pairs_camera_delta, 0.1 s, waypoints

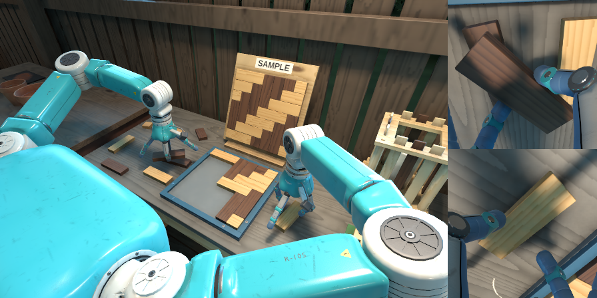R 181 153 682, 4 79 61, -71 -40 58, 43, tips 0 -28 123, 96 0 108, 0 28 123, -96 0 108. L -186 16 859, 3 79 61, 15 60 -79, 32, tips 0 22 124, 92 0 112, 0 -23 124, -89 0 114. Base. Camera 588, -4 -80 -60

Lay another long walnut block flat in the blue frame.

R: position x=+0 y=+0 z=+0 grip=-1 thumb thumb_x=+0 thumb_y=+0 thumb_z=+0 index index_x=+0 index_y=+0 index_z=+1 middle middle_x=+0 middle_y=+0 middle_z=+0 ring ring_x=+0 ring_y=+0 ring_z=+0 | L: position x=+52 y=+6 z=-11 rotation rx=-0.6 ry=-10.1 rz=-8.5 grip=-14 thumb thumb_x=+0 thumb_y=-4 thumb_z=-1 index index_x=+0 index_y=+0 index_z=+0 middle middle_x=+0 middle_y=+6 middle_z=-2 ring ring_x=+0 ring_y=+0 ring_z=+0 | base forward=+1 left=+0 turn_left=+0.0
